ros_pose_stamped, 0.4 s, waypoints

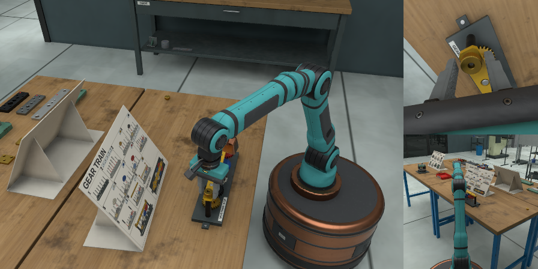R 550 668 980, 0 0 -100, 94 -34 0, 39. Base. Camera 450 1477 1818, 12 -79 -60, -99 -15 0
pose: {position: {x: 0.5503, y: 0.6682, z: 0.9804}, orientation: {x: 0.818, y: 0.576, z: 0.002, w: 0.001}}
gripper: {position: 0.0386}
base: {forward: 0.0000, left: 0.0000, turn_left: 0.000}

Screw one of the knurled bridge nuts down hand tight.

pose: {position: {x: 0.5499, y: 0.6682, z: 0.9800}, orientation: {x: 0.452, y: 0.892, z: 0.000, w: 0.000}}
gripper: {position: 0.0359}
base: {forward: 0.0001, left: 0.0001, turn_left: 0.000}
